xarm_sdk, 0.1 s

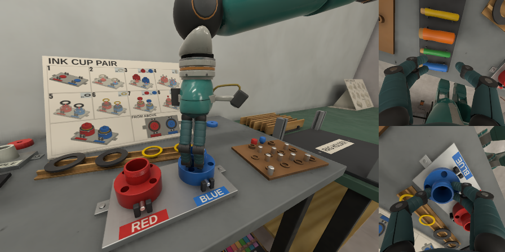R 396 -140 62, -1 0 -100, -82 57 0, 33, tips 0 -26 145, 12 25 146, -12 24 146. L 396 248 113, -1 2 -100, 29 -96 -2, 53, tips 0 36 146, 12 -35 146, -12 -35 146. Base. Head -23 20. Camera 193 -37 207, 86 -37 -34, -40 -92 0
right.set_servo_cartesian([396.4, -140.4, 61.7, 179.9, -0.5, -125.1])
right.set_gripper_position(225)
right.move_thumb(0.0, -26.0, 144.5)
right.move_index(11.5, 24.9, 145.8)
right.move_middle(-11.5, 24.1, 145.7)
left.set_servo_cartesian([395.5, 248.3, 113.1, -178.7, 0.2, 17.0])
left.set_gripper_position(361)
left.move_thumb(0.0, 35.8, 145.6)
left.move_index(11.5, -35.1, 146.2)
left.move_middle(-11.5, -34.5, 146.4)
base.move(0.0, 0.0, 0.0)
head.move(-23.4, 20.0)

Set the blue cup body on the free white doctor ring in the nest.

right.set_servo_cartesian([396.2, -140.4, 59.7, 178.9, -0.6, -124.6])
right.set_gripper_position(247)
right.move_thumb(0.0, -27.3, 144.5)
right.move_index(11.5, 26.9, 145.8)
right.move_middle(-11.5, 27.1, 145.7)
left.set_servo_cartesian([395.9, 248.2, 114.4, -178.7, 0.1, 17.0])
left.set_gripper_position(360)
left.move_thumb(0.0, 36.4, 145.5)
left.move_index(11.5, -35.7, 146.2)
left.move_middle(-11.5, -34.7, 146.4)
base.move(0.0, 0.2, 0.0)
head.move(-23.3, 20.0)
